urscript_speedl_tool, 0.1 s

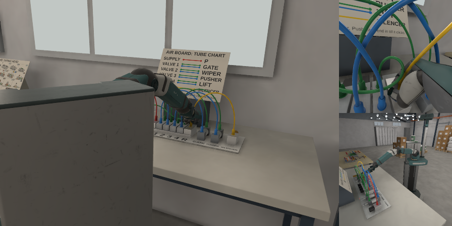R 123 440 1269, -20 81 56, 89 -9 45, 0, tips 21 41 103, 19 52 106, 7 45 63. Base. Camera 502, 1 29 96, 100 -4 0

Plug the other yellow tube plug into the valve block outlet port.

speedl(in_tool([0.006, -0.004, -0.007, 0.00, 0.00, 0.00]), a=5)
rq_move(255)
set_thumb([0.000, 0.000, 0.000])
set_index([0.000, 0.000, 0.000])
set_middle([0.000, 0.000, 0.000])
set_base([0.000, 0.000, 0.00])
